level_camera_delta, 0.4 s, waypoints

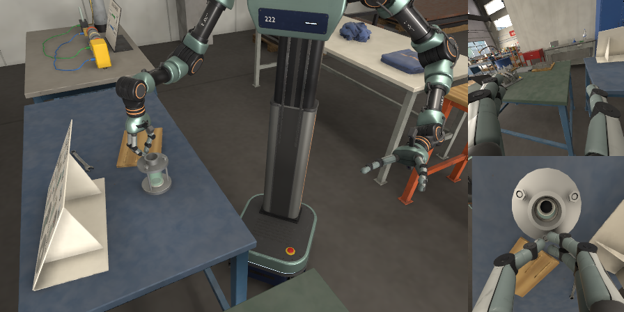R -318 674 932, 0 100 0, -65 0 -76, 2, tips 0 -10 145, 12 10 146, -12 10 146. L 420 561 660, -71 7 -71, -66 28 69, 126, tips 0 75 145, 12 -74 147, -12 -74 147. Base. Camera 808, 0 60 80, 100 0 0

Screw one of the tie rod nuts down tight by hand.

R503506501500567500501t500498501i500498501m500500500 L500500500 B500500500
